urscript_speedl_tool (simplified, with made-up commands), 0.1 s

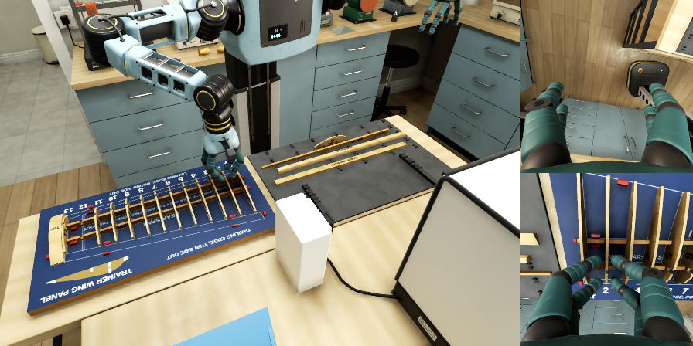R -109 551 640, 0 100 0, -92 0 -40, 12, tips 18 -14 131, 19 14 131, -19 13 131, -19 -14 131. L 598 371 1166, 0 100 0, -83 0 -55, 112, tips 19 66 131, 19 -66 131, -19 -66 131, -19 66 131. Base. Camera 1482, -2 66 75, 100 3 0

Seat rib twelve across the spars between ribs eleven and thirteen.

right: speedl(in_tool([-0.019, -0.105, -0.002, 0.00, 0.00, 0.57]), a=5)
right: rq_move(229)
right: set_thumb([0.000, 0.000, 0.000])
right: set_index([0.000, 0.000, 0.000])
right: set_middle([0.000, 0.000, 0.000])
right: set_ring([0.000, 0.000, 0.000])
left: speedl(in_tool([0.000, 0.000, 0.000, 0.00, 0.00, 0.00]), a=5)
left: rq_move(0)
left: set_thumb([0.000, 0.000, 0.000])
left: set_index([0.000, 0.000, 0.000])
left: set_middle([0.000, 0.000, 0.000])
left: set_ring([0.000, 0.000, 0.000])
set_base([0.000, 0.000, 0.00])
